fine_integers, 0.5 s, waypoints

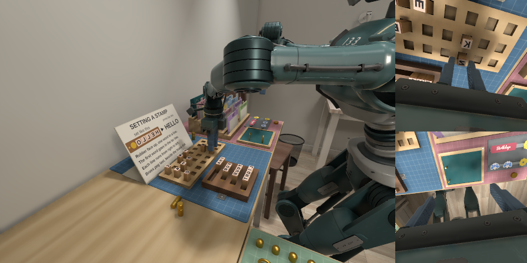R 331 -118 231, 0 0 -100, 0 -100 0, 110. L 475 107 46, -1 0 -100, -10 -100 0, 26. Base. Camera 281 717 387, 35 -84 -40, -92 -38 -1
33136,-11830,23141,31414,-5,4,11000,47457,10703,4633,-31338,1511,169,2591,0,0,0

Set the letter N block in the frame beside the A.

33119,-11826,23148,31415,-6,7,11000,47457,10688,3965,-31324,1510,99,0,-10,-3,0
